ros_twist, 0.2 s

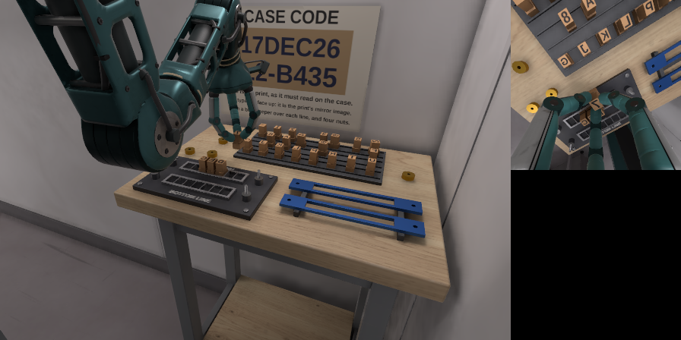R 410 157 95, 5 -12 -99, -62 -78 7, 16, tips 0 -17 153, 12 7 152, -16 9 153. Base. Camera 0 -308 354, 61 62 -50, 70 -71 -1

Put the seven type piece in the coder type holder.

twist: {linear: {x: -0.151, y: -0.081, z: -0.004}, angular: {x: 0.00, y: 0.00, z: 0.00}}
gripper: {position: 0.002}
thumb: {thumb_x: 0.000, thumb_y: 0.000, thumb_z: 0.000}
index: {index_x: 0.000, index_y: 0.000, index_z: 0.000}
middle: {middle_x: 0.000, middle_y: 0.000, middle_z: 0.000}
cmd_vel: {linear: {x: 0.000, y: 0.000}, angular: {z: 0.00}}
